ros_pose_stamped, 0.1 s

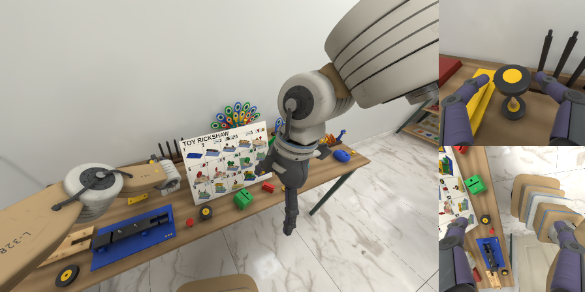R 268 -152 1090, 0 1 -100, -100 -9 0, 126, tips 0 -74 146, 0 74 147. L 621 250 872, 81 49 -33, 52 -85 0, 69, tips 0 43 146, 0 -42 147. Base. Head -7 41. Camera 104 -11 1401, 75 -9 -66, -12 -99 0
right_pose: {position: {x: 0.2685, y: -0.1519, z: 1.0896}, orientation: {x: -0.737, y: 0.676, z: 0.001, w: 0.004}}
right_gripper: {position: 0.1261}
right_thumb: {thumb_x: 0.0000, thumb_y: -0.0744, thumb_z: 0.1461}
right_index: {index_x: 0.0000, index_y: 0.0737, index_z: 0.1467}
left_pose: {position: {x: 0.6214, y: 0.2496, z: 0.8715}, orientation: {x: -0.785, y: -0.222, z: -0.557, w: 0.155}}
left_gripper: {position: 0.0687}
left_thumb: {thumb_x: 0.0000, thumb_y: 0.0430, thumb_z: 0.1463}
left_index: {index_x: 0.0000, index_y: -0.0423, index_z: 0.1465}
base: {forward: 0.0000, left: 0.0000, turn_left: 0.000}
head: {pan: -0.124, tilt: 0.714}

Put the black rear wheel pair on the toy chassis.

right_pose: {position: {x: 0.2685, y: -0.1518, z: 1.0896}, orientation: {x: -0.737, y: 0.676, z: 0.001, w: 0.003}}
right_index: {index_x: 0.0000, index_y: 0.0736, index_z: 0.1468}
left_pose: {position: {x: 0.6213, y: 0.2498, z: 0.8713}, orientation: {x: -0.785, y: -0.223, z: -0.556, w: 0.155}}
left_gripper: {position: 0.0616}
left_thumb: {thumb_x: 0.0000, thumb_y: 0.0389, thumb_z: 0.1463}
left_index: {index_x: 0.0000, index_y: -0.0373, index_z: 0.1465}
